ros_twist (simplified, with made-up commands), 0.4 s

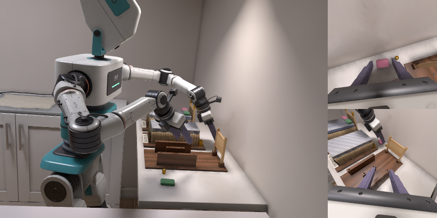R 469 -87 1044, 40 58 -71, 82 -57 0, 53. L 625 202 950, 50 5 -87, 9 -100 0, 71. Base. Camera 518 -1215 1473, -12 96 -27, 98 15 10

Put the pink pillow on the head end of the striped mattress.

right_twist: {linear: {x: 0.000, y: 0.000, z: 0.000}, angular: {x: 0.00, y: 0.00, z: 0.00}}
right_gripper: {position: 0.053}
left_twist: {linear: {x: 0.013, y: 0.003, z: -0.047}, angular: {x: 0.01, y: -0.02, z: -0.01}}
left_gripper: {position: 0.071}
cmd_vel: {linear: {x: 0.000, y: 0.000}, angular: {z: 0.000}}
